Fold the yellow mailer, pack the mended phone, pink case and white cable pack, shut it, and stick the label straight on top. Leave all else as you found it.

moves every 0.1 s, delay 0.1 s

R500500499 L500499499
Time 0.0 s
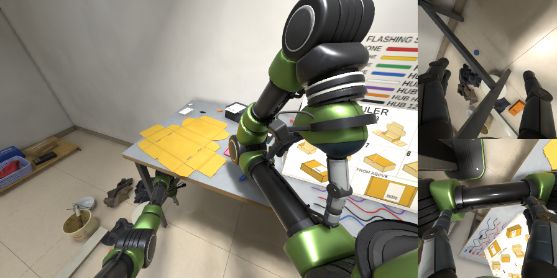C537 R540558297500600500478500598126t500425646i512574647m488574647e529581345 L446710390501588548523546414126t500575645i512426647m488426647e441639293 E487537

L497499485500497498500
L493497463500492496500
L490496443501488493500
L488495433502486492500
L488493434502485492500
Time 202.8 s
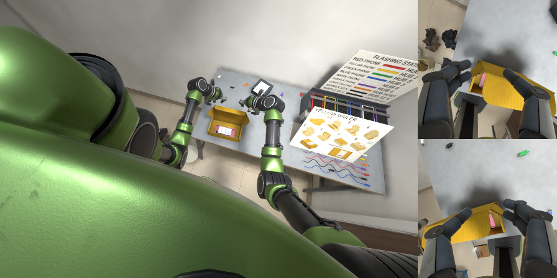C569 R557694374504595532587512452054t500464645i512535646m488535646e558644263 L508695387512596526599489498055t500537645i512464647m488465646e461654290 E530569

R500503499
hold
hold
hold
hold
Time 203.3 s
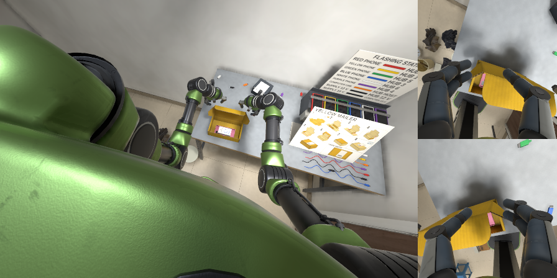C569 R557696374503596528587511451054t500464645i512535646m488535646e558643264 L508695387512596526599488498055t500537645i512464647m488465646e461654290 E530569

hold
R500500499 L501500500
R500500499
L500500499
hold
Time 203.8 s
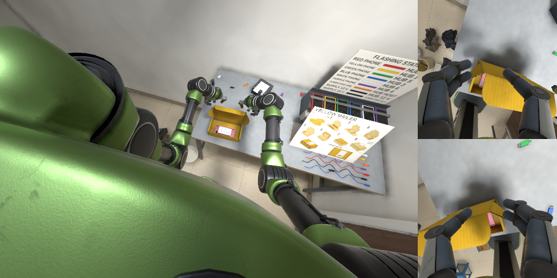C569 R557696374503596528587511451054t500464645i512535646m488535646e558643264 L508696387512596526599489498055t500537645i512464647m488465646e461654290 E530569

hold
R501505500495497501500 L501505500495502502500
R501510501490495502500 L502510501490504503500
R501515502487494503500 L503514502487505504500
R500517501488495503500 L503517501487505503500
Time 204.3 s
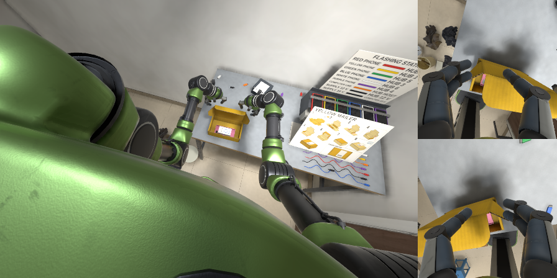C569 R557699375500598519588509454054t500464645i512535646m488535646e559640271 L509699388510598517599491495055t500537645i512464647m488465646e462653296 E530569

R499518499492497502500 L502519499491503502500
R497518496496500502500 L502519495495500501500
R493513491499508503500 L503513488498492499500
R488507487500515504500 L505507481498486496500
R485504482502517507500 L505503476499484493500
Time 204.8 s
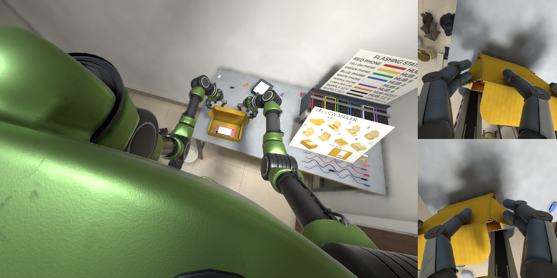C569 R555706373497599512586509449054t500464645i512535646m488535646e559638271 L510706385509599508600491501055t500537645i512464647m488464646e463652296 E530569

R484504480505514509500 L504504473500488490500
R486507477508507510500 L501508473502494487500
R489510475510500510500 L498511473504501486500
R493513474511495510500m500497500 L494514475505505485500m500503500
R495516475512492510500 L493516476505508486500m500504500
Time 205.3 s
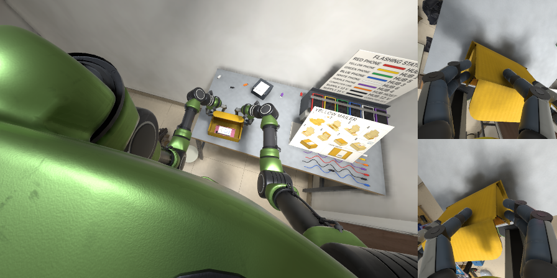C569 R549709366486597522578524442055t500464645i512535646m488538646e558646260 L511709376524597511597475509056t500537645i512464647m488462646e459655285 E530569

R495518476512490510500m500496500 L493518478505509486500
R495520477511489510500 L493519479505510487500m500504500
R496522479510488509500 L494521481504512488500m500504500
R497522482509488508500 L495521484504512489500m500505500
R498516488507491505500m500497500 L497515489503509492500
